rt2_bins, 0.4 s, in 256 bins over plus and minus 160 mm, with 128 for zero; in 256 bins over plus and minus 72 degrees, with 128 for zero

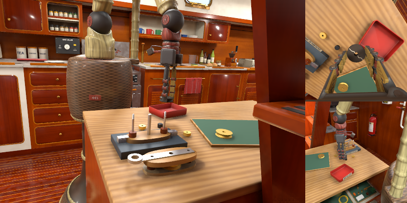R 451 326 105, 1 -1 -100, -92 40 -1, 52. Base. Camera 1246 190 285, -96 10 -25, 9 99 6

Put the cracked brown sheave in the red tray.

0 68 150 108 128 128 106 168 128 128 128
